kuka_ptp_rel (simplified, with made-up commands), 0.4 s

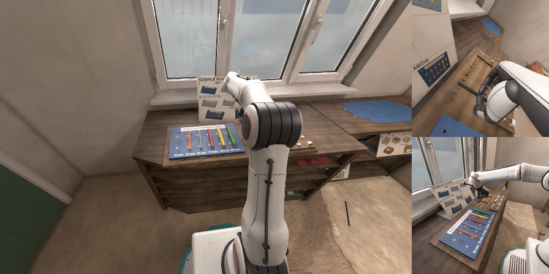R joints 6 25 79 -65 90 68, 671 -193 77, 0 0 -100, 0 -100 0, 0, tips 24 53 155, 26 78 157, 10 64 89, -14 60 80, -31 60 72. Torso joints 284. Base. Head -7 42. Camera 25 145 578, 74 -9 -67, -12 -99 0

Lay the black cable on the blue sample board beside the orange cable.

PTP_REL {A1 -8.68, A2 -2.95, A3 3.84, A4 -1.78, A5 5.89, A6 4.86}
GRIP(0.6)
